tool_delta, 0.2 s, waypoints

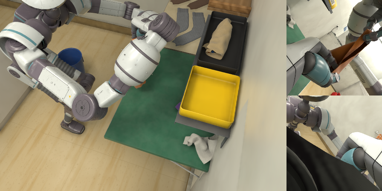R -44 769 836, -23 96 18, -42 -26 87, 0, tips 17 48 154, 26 61 154, 5 62 155. L -53 913 884, -92 0 -40, -40 0 92, 8, tips 22 -43 153, 30 -73 154, 6 -70 155. Base. Camera 1918, -1 83 56, 100 1 0

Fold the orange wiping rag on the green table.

R500500500500500500501t507529489i503483493m501489494 L500498499500500500492t500495500i500505500m500506500 B500500500
